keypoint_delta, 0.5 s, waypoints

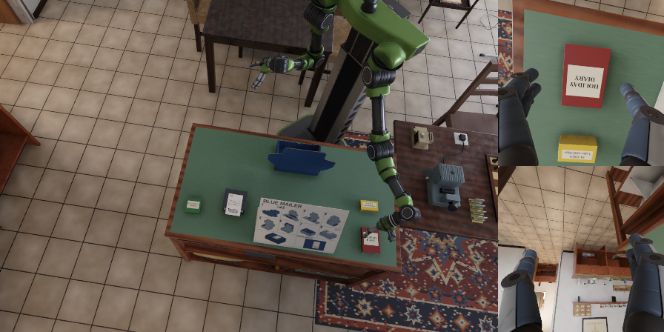R 107 1629 1357, -60 80 -2, 13 7 -99, 126, tips 0 -75 146, 12 74 147, -12 74 147. L 744 1709 421, -2 96 -28, -100 0 7, 117, tips 0 67 146, 12 -67 146, -12 -66 147. Base. Camera 1797, 5 90 43, 100 -5 0

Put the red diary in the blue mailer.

R500500500500500500500500500t500500500i500500500m500500500 L491569502495500503504501498t500500500i500500500m500499500 B500500500
